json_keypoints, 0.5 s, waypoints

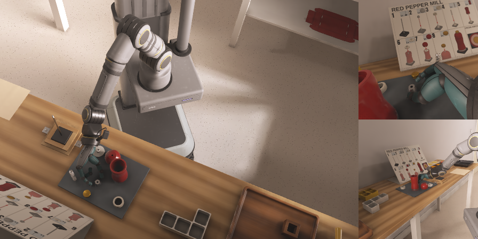R 471 -325 29, 77 28 -58, 35 -94 0, 19, tips 13 17 105, 13 62 105, 5 37 63. Base. Camera 918 -269 1265, -42 21 -88, 29 95 8
{"arm": {"points": [379.1, -359.3, 97.8, 464.2, -306.7, 28.7, 477.8, -343.6, 28.6], "thumb": [12.8, 17.2, 104.6], "index": [12.8, 61.5, 105.3], "middle": [5.3, 36.6, 62.9]}, "base": [0.0, 0.0, 0.000]}

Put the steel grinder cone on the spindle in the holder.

{"arm": {"points": [386.0, -357.0, 85.4, 472.1, -307.1, 16.3, 483.9, -339.0, 16.3], "thumb": [12.6, 22.1, 104.6], "index": [13.0, 56.4, 105.3], "middle": [5.9, 36.6, 62.6]}}
